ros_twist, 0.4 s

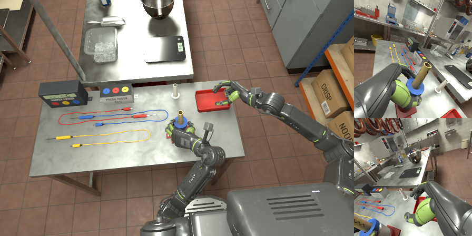R 542 -35 186, 1 83 -56, 100 -1 1, 45, tips 15 17 124, 24 77 126, 6 77 125, -10 40 66, -22 39 59. L 454 123 145, 82 -7 -57, -9 -100 -1, 51, tips 14 -14 124, 25 -77 125, 6 -83 125, -10 -43 57, -22 -42 51. Base. Camera 66 168 995, 44 -3 -90, -10 -99 -1

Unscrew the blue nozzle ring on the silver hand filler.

right_twist: {linear: {x: 0.004, y: 0.000, z: -0.002}, angular: {x: 0.00, y: 0.00, z: 0.00}}
right_gripper: {position: 0.045}
right_thumb: {thumb_x: 0.000, thumb_y: 0.000, thumb_z: 0.000}
right_index: {index_x: 0.000, index_y: 0.000, index_z: 0.000}
right_middle: {middle_x: 0.000, middle_y: 0.000, middle_z: 0.000}
right_ring: {ring_x: 0.000, ring_y: 0.000, ring_z: 0.000}
right_little: {little_x: 0.000, little_y: 0.000, little_z: 0.000}
left_twist: {linear: {x: 0.005, y: 0.007, z: -0.009}, angular: {x: 0.01, y: 0.02, z: -1.02}}
left_gripper: {position: 0.074}
left_thumb: {thumb_x: 0.002, thumb_y: 0.018, thumb_z: 0.000}
left_index: {index_x: -0.006, index_y: -0.039, index_z: -0.001}
left_middle: {middle_x: 0.003, middle_y: -0.016, middle_z: 0.000}
left_ring: {ring_x: 0.001, ring_y: 0.005, ring_z: 0.019}
left_little: {little_x: -0.001, little_y: 0.003, little_z: 0.011}
cmd_vel: {linear: {x: 0.000, y: 0.000}, angular: {z: 0.000}}
